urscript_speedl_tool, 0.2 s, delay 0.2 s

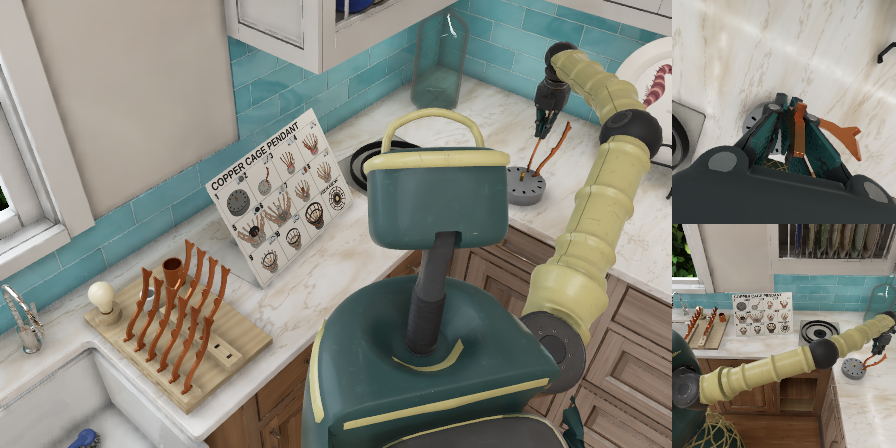R 620 979 1527, 3 100 4, 83 0 -56, 5. Base. Camera 1143, 1 66 75, 100 -1 0

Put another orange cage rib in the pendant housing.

speedl(in_tool([-0.002, 0.001, 0.018, 0.00, 0.00, 0.00]), a=5)
rq_move(255)
set_base([0.000, 0.000, 0.00])
